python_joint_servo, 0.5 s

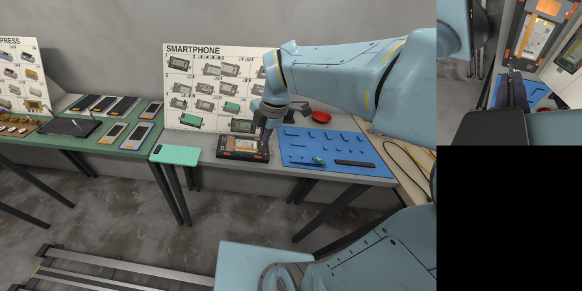R joints -11 -3 8 110 -25 86 -124, 382 110 102, 0 0 -100, 89 47 -1, 7. Torso joints 258. Base. Head 8 46. Camera 20 196 426, 69 10 -72, 14 -99 0
arm.servo_j([-0.184, -0.045, 0.140, 1.924, -0.434, 1.505, -2.170])
arm.gripper.move(0.007)
torso.move(0.258)
base.move(0.000, 0.000, 0.000)
head.move(0.141, 0.802)

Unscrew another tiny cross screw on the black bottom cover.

arm.servo_j([-0.177, -0.045, 0.149, 1.921, -0.433, 1.510, -1.906])
arm.gripper.move(0.000)
